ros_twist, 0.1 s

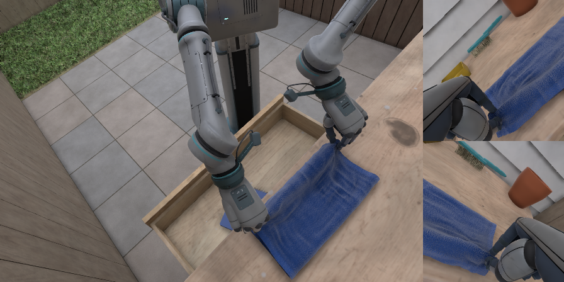R 768 -97 218, 2 -1 -100, 93 36 2, 0, tips 16 45 121, 16 60 122, 7 33 71, -8 29 64, -17 32 56. L 613 142 219, 2 1 -100, -89 -46 -3, 0, tips 16 -44 120, 16 -60 122, 7 -33 70, -8 -29 64, -17 -31 57. Camera 938 -114 799, -57 -8 -82, 12 98 -17

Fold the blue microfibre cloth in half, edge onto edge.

right_twist: {linear: {x: 0.016, y: 0.006, z: -0.056}, angular: {x: 0.00, y: 0.00, z: 0.00}}
right_gripper: {position: 0.000}
right_thumb: {thumb_x: 0.000, thumb_y: 0.000, thumb_z: 0.000}
right_index: {index_x: 0.000, index_y: 0.000, index_z: 0.000}
right_middle: {middle_x: 0.000, middle_y: 0.000, middle_z: 0.000}
right_ring: {ring_x: 0.000, ring_y: 0.000, ring_z: 0.000}
right_little: {little_x: 0.000, little_y: 0.000, little_z: 0.000}
left_twist: {linear: {x: 0.012, y: 0.014, z: -0.056}, angular: {x: 0.00, y: 0.00, z: 0.00}}
left_gripper: {position: 0.000}
left_thumb: {thumb_x: 0.000, thumb_y: 0.000, thumb_z: 0.000}
left_index: {index_x: 0.000, index_y: 0.000, index_z: 0.000}
left_middle: {middle_x: 0.000, middle_y: 0.000, middle_z: 0.000}
left_ring: {ring_x: 0.000, ring_y: 0.000, ring_z: 0.000}
left_little: {little_x: 0.000, little_y: 0.000, little_z: 0.000}
